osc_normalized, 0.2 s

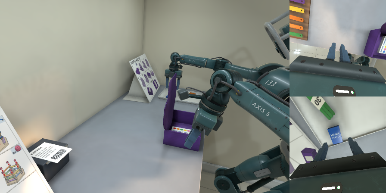R 577 -386 88, -1 0 -100, -99 13 1, 65. L 378 381 161, 32 0 -95, 0 -100 0, 15. Base. Camera 359 895 480, 29 -89 -35, -94 -33 5

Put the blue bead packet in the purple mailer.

[0.033, -0.032, -0.056, 0.000, 0.000, 0.000, -0.18, 0.000, 0.000, 0.000, 0.000, 0.000, 0.000, 0.72, 0.000, 0.000, 0.000]
